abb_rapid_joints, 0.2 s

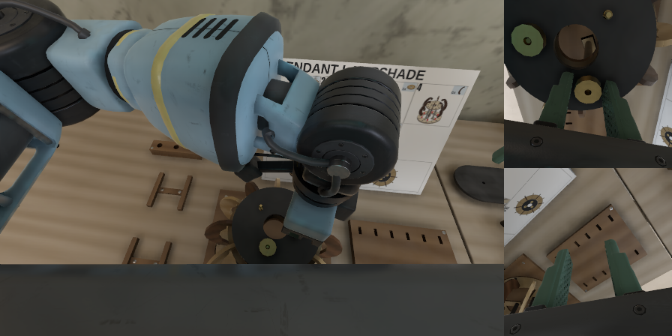R joints 129 84 -88 122 99 -102 72, 374 -417 249, 0 1 -100, -55 -83 -1, 36. L joints 120 -1 -88 112 -85 90 0, 300 -77 193, -1 0 -100, 92 -38 -1, 32. Torso joints 418. Base. Head 0 57. Camera 178 0 532, 54 0 -84, 0 -100 0
T_ROB_R: MoveAbsJ [129.3,84.5,-88.4,121.8,99.5,-102.0,71.8], vmax, fine, tool0;
T_ROB_R: g_MoveTo 35.6;
T_ROB_L: MoveAbsJ [119.7,-0.8,-87.9,111.7,-84.7,90.3,0.2], vmax, fine, tool0;
T_ROB_L: g_MoveTo 31.6;
Set_torso [418.2];
Set_base [0.0,0.0,0.0];
Set_head [0.0,57.0];

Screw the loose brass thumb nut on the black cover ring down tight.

T_ROB_L: MoveAbsJ [120.4,-0.8,-88.5,111.6,-84.2,89.4,29.3], vmax, fine, tool0;
Set_base [-0.1,0.0,0.0];
